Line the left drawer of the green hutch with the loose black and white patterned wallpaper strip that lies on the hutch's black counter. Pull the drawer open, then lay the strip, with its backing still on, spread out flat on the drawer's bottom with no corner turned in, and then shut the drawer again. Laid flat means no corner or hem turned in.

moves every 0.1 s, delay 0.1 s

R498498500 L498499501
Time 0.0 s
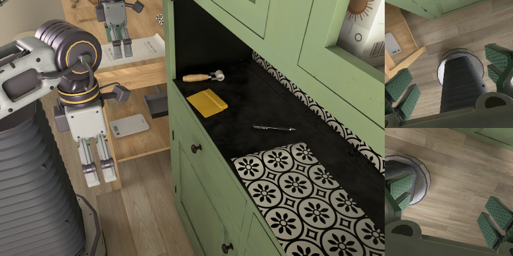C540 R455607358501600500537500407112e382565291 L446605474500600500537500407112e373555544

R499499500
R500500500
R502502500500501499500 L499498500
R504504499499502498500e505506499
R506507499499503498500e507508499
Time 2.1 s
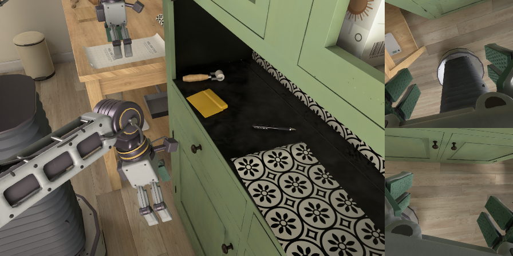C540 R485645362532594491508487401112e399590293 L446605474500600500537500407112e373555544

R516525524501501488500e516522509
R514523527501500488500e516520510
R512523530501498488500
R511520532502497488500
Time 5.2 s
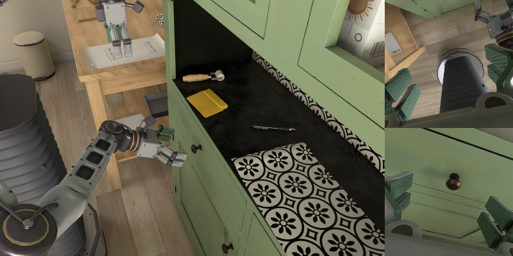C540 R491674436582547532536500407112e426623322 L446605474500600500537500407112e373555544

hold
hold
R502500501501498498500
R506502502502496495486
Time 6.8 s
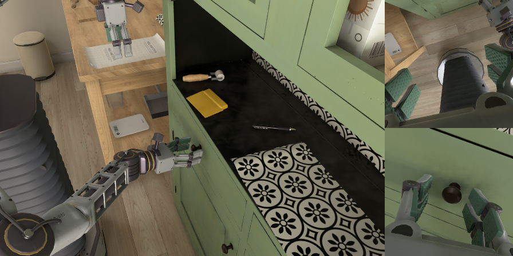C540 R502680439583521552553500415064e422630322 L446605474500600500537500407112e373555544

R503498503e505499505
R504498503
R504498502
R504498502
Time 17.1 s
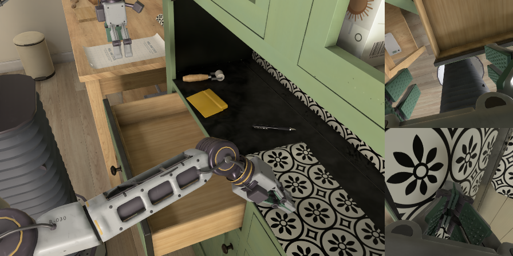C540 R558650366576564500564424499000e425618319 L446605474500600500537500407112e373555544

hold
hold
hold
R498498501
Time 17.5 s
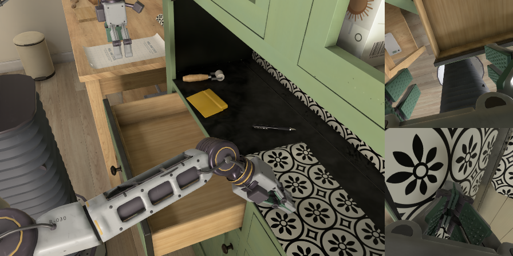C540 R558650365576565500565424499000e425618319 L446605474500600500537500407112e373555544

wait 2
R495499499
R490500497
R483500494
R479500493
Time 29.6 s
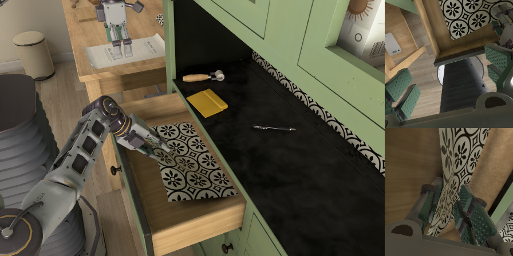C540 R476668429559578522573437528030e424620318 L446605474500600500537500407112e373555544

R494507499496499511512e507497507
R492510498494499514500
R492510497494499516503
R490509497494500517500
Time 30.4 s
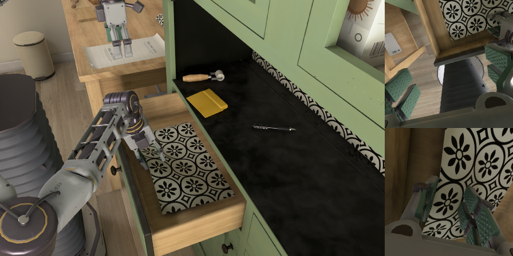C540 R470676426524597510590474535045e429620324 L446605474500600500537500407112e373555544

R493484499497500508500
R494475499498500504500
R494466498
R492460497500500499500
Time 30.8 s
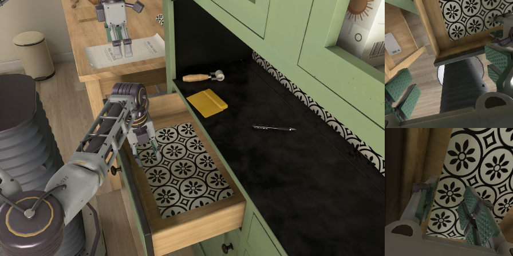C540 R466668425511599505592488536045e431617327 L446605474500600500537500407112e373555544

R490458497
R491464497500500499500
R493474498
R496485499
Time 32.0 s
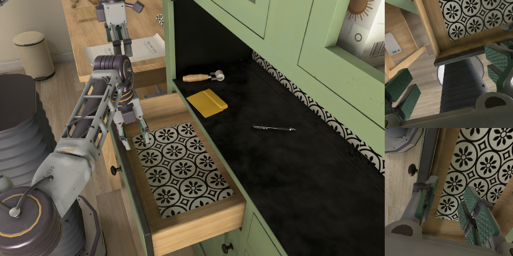C540 R459651422511599504592488536044e431613324 L446605474500600500537500407112e373555544

R455502483498500504500
R460509485498500504482
R473521491500500501500
R488531497501500498500
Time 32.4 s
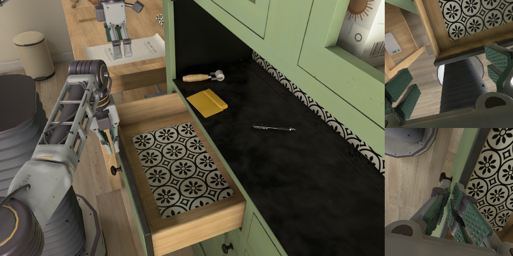C540 R442652415506600503593493537002e426610316 L445605474500600500537500407112e373555544

R502530502501500497500
R514522506501500497500
R526511511502500494500
R534504514503500491500
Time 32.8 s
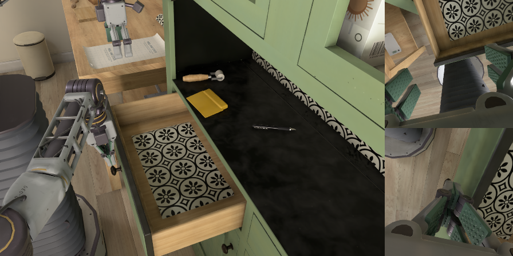C540 R442664416510599504593490536000e423613314 L446605474500600500537500407112e373555544

R542500517505500488500
R546499519505500487500
R548499520506500485500
R547499519506500485500e507503510
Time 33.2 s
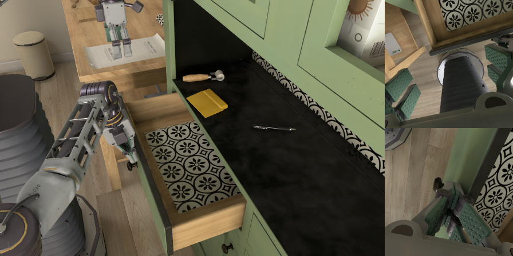C540 R458666422525596510590474535000e426616318 L445605474500600500537500407112e373555544

R546498519506500485500
R545497518506500485500
R543497518505499486500
R541497517504500488500
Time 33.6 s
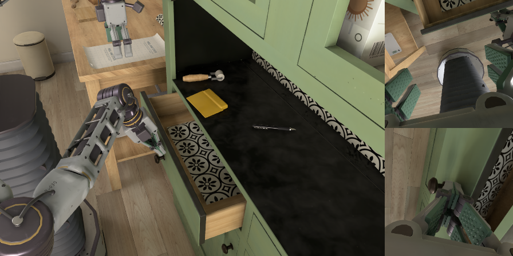C540 R478666430544588518582452532000e428618323 L446605474500600500537500407112e373555544

R535497515503500493500
R529497512502500496500
R524497510
R519497509
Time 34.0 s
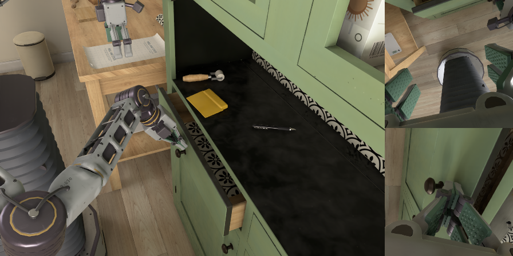C540 R494666436554582522576442530000e431621329 L446605474500600500537500407112e373555544

R515498507
R511498506
R508498504
R505498503
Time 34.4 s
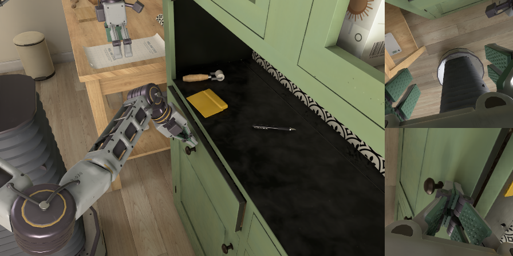C540 R502666439554581522576442529000e434622333 L446605474500600500537500407112e373555544

R504498502
R503498502
R503498502
R503498502
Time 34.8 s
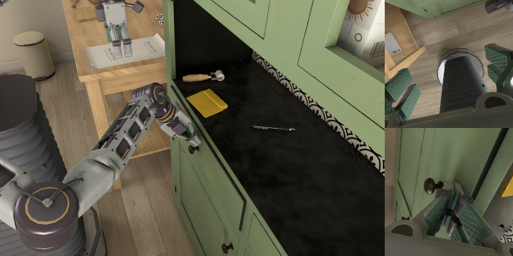C540 R504666440554581522576442529000e434622335 L446605474500600500537500407112e373555544

R503498502
R503498502
R502498502
hold
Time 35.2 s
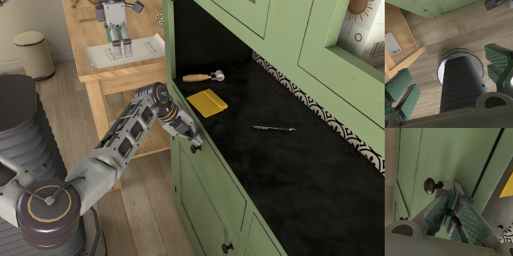C540 R506666441554581522576442529000e435622336 L446605474500600500537500407112e373555544

R500498501
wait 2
R496497499
R491495497
R482493494
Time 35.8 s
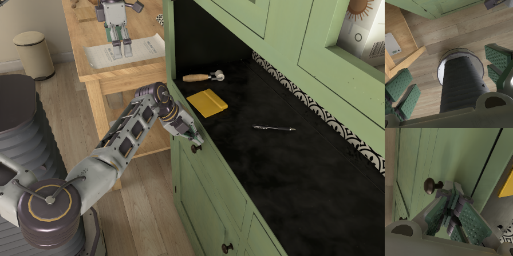C540 R506665441554581522576441529000e435622336 L446605474500600500537500407112e373555544

R475490491499500500510e496493488
R469484488499500500507
R465478488500500500539
R463473487
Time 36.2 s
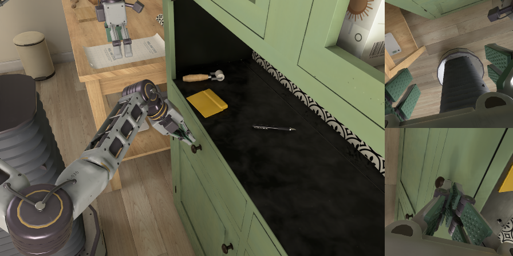C540 R497661437555581522575441530004e433619330 L446605474500600500537500407112e373555544

R462471486500500501540
R463470486500500501540
R465472488499500501540
R474479491499500501540
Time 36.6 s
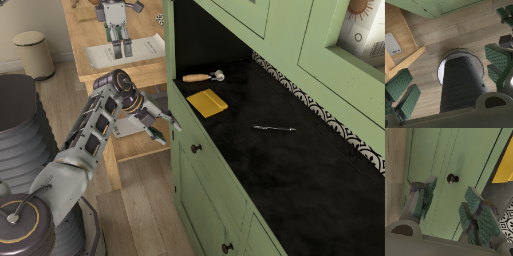C540 R481650431555581522575441529060e428614321 L446605474500600500537500407112e373555544

R483486494
R491493497
hold
R498499501500500500500
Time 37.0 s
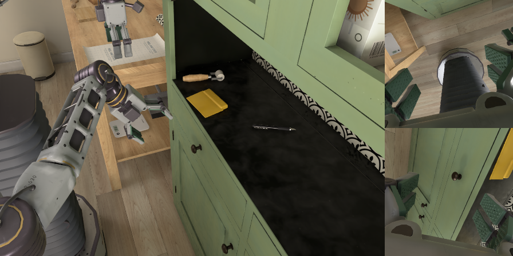C540 R474644428554581522575442530100e427612318 L446605474500600500537500407112e373555544

hold
hold
hold
hold
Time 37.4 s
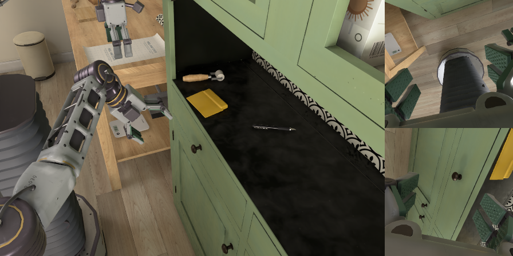C540 R474644428554581522576442530100e427612318 L446605474500600500537500407112e374555544

hold
hold
hold
hold
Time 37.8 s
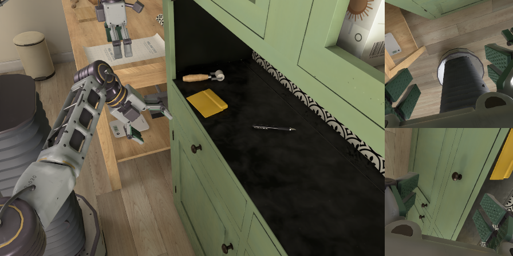C540 R474644428554581522576442530100e427612318 L446605474500600500537500407112e373555544

done
